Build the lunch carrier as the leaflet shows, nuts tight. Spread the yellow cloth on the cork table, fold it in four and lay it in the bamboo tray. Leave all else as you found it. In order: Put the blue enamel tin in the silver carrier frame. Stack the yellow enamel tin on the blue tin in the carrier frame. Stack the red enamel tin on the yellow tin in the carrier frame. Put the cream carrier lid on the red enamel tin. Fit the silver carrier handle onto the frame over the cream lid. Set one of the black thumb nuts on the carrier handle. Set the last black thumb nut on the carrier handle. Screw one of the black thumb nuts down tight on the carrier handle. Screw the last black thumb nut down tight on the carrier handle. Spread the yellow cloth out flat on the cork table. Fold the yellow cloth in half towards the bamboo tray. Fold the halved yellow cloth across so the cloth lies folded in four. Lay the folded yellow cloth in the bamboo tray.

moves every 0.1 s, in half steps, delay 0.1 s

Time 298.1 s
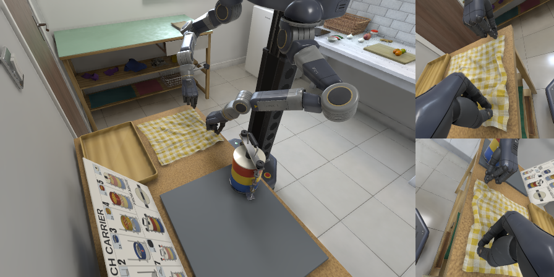C544 R485668482500600500523500403000t515540624i517551626m506544568r490541561l479540555e476609584 L512667434500600500586500449000t514462625i518451625m506456572r490459564l478461558e599592383

Li500498500
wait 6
Lt500497498
hold
hold
R497506509500508500500t500501499i500500499 L509508495t501499500i500495501
R489518523500520500500t500491500i499511501m500500503r500500502l500500502 L520520485500504500500t500509501i498485503m500500501r500500501l501500501
R491520522500520500500t500481500i498523501m500500505l500499504 L521522487t500518500i498475501m500500502r500500502
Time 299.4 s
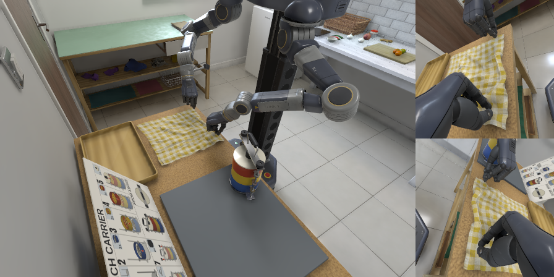C544 R484669484500600500519500402000t515539624i517552625m506544568r490541561l479540555e477609585 L513669433500600500586500449000t515463624i518450625m506456572r490459564l478461558e599592383

R496510512t500480500i498523500m500500505 Lt500519500i498476501l500500502
R499502503501502502500m500500502r500500502l500500502 L502502499i498481499
Rt500494500m500500502r500500502l500500501 L500500500t500505500i499493499
Rm500500501r500500502
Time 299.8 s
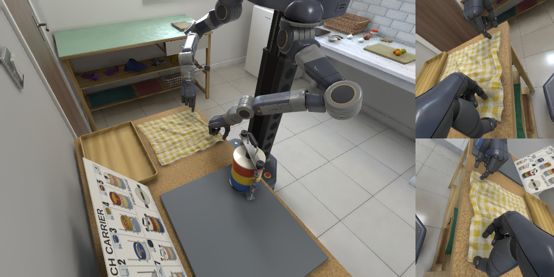C544 R483671486500600500512500401025t515520624i516575625m506544573r490541564l478539559e481611588 L515671432500600500585500448026t515482624i515424627m506456574r490459566l478461560e601591383

R503500501i499500500 L501500502i500501499
Lt500499500
Ri500499500l501500500 L501500502
R501502502r500499501
